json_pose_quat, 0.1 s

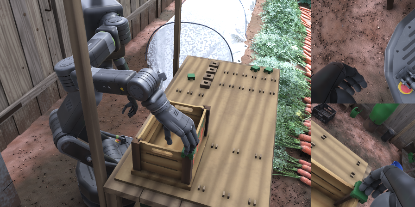R 12 -773 1047, 0 0 -100, 71 -70 0, 44, tips 15 17 125, 21 77 125, 4 76 125, -12 77 121, -27 79 109. L 170 250 411, -65 5 -76, -76 8 65, 42, tips 15 -18 125, 21 -75 125, 4 -75 125, -12 -76 122, -27 -78 109. Base. Camera -329 -1367 1672, 33 75 -57, 91 -41 -1
{"right": {"position": [0.012, -0.773, 1.047], "rotation": [0.000, 0.923, 0.386, -0.001], "gripper": 0.044, "thumb": [0.015, 0.017, 0.125], "index": [0.021, 0.077, 0.125], "middle": [0.004, 0.076, 0.125], "ring": [-0.012, 0.077, 0.121], "little": [-0.027, 0.079, 0.109]}, "left": {"position": [0.170, 0.250, 0.411], "rotation": [0.236, 0.631, -0.695, -0.252], "gripper": 0.042, "thumb": [0.015, -0.018, 0.125], "index": [0.021, -0.075, 0.125], "middle": [0.004, -0.075, 0.125], "ring": [-0.012, -0.076, 0.122], "little": [-0.027, -0.078, 0.109]}, "base": [0.000, 0.000, 0.000]}

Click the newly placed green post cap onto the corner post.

{"right": {"position": [0.010, -0.772, 1.037], "rotation": [-0.003, 0.923, 0.386, -0.003]}, "left": {"position": [0.170, 0.250, 0.412], "rotation": [0.236, 0.631, -0.695, -0.253], "thumb": [0.015, -0.018, 0.124], "little": [-0.027, -0.077, 0.109]}}
